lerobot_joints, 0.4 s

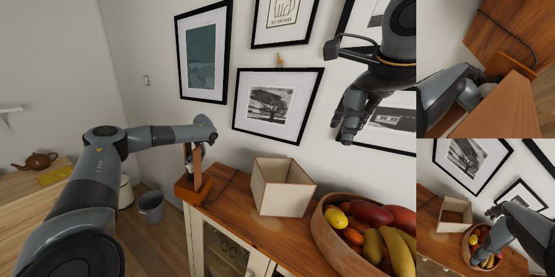R joints 111 51 -59 78 -98 99 -130, 548 -22 470, 0 0 -100, 100 0 0, 96, tips 17 -13 122, 29 106 123, 6 107 125, -18 107 121. L joints 83 83 -85 89 86 -88 18, 553 471 179, -59 30 -75, -81 -11 58, 56, tips 16 -9 124, 27 -81 125, 6 -81 124, -13 -40 66. Torso joints 726. Camera 125 54 585, 74 53 -41, 59 -81 0
{"right_j1.pos": 111.3, "right_j2.pos": 51.4, "right_j3.pos": -58.7, "right_j4.pos": 78.0, "right_j5.pos": -98.0, "right_j6.pos": 99.0, "right_j7.pos": -130.0, "right_grip.pos": 100, "right_thumb_x.pos": 16.9, "right_thumb_y.pos": -12.7, "right_thumb_z.pos": 121.9, "right_index_x.pos": 29.1, "right_index_y.pos": 106.0, "right_index_z.pos": 123.5, "right_middle_x.pos": 5.6, "right_middle_y.pos": 107.0, "right_middle_z.pos": 124.6, "right_ring_x.pos": -18.0, "right_ring_y.pos": 106.8, "right_ring_z.pos": 121.1, "left_j1.pos": 82.6, "left_j2.pos": 83.2, "left_j3.pos": -84.6, "left_j4.pos": 89.5, "left_j5.pos": 85.9, "left_j6.pos": -87.9, "left_j7.pos": 17.9, "left_grip.pos": 58, "left_thumb_x.pos": 16.4, "left_thumb_y.pos": -9.1, "left_thumb_z.pos": 123.6, "left_index_x.pos": 26.7, "left_index_y.pos": -81.3, "left_index_z.pos": 124.9, "left_middle_x.pos": 5.6, "left_middle_y.pos": -81.2, "left_middle_z.pos": 124.4, "left_ring_x.pos": -13.1, "left_ring_y.pos": -40.0, "left_ring_z.pos": 66.2, "t1.pos": 726.0}

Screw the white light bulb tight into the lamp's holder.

{"right_j1.pos": 111.4, "right_j2.pos": 51.3, "right_j3.pos": -58.7, "right_j4.pos": 77.9, "right_j5.pos": -98.0, "right_j6.pos": 99.0, "right_j7.pos": -129.9, "right_grip.pos": 100, "right_thumb_x.pos": 16.8, "right_thumb_y.pos": -12.7, "right_thumb_z.pos": 121.9, "right_index_x.pos": 29.1, "right_index_y.pos": 105.9, "right_index_z.pos": 123.5, "right_middle_x.pos": 5.6, "right_middle_y.pos": 107.0, "right_middle_z.pos": 124.6, "right_ring_x.pos": -18.0, "right_ring_y.pos": 106.8, "right_ring_z.pos": 121.1, "left_j1.pos": 81.1, "left_j2.pos": 85.4, "left_j3.pos": -81.9, "left_j4.pos": 89.7, "left_j5.pos": 91.2, "left_j6.pos": -84.0, "left_j7.pos": 2.5, "left_grip.pos": 48, "left_thumb_x.pos": 17.4, "left_thumb_y.pos": -16.7, "left_thumb_z.pos": 123.6, "left_index_x.pos": 26.5, "left_index_y.pos": -77.1, "left_index_z.pos": 124.9, "left_middle_x.pos": 5.6, "left_middle_y.pos": -77.2, "left_middle_z.pos": 124.3, "left_ring_x.pos": -13.1, "left_ring_y.pos": -40.0, "left_ring_z.pos": 64.8, "t1.pos": 726.0}
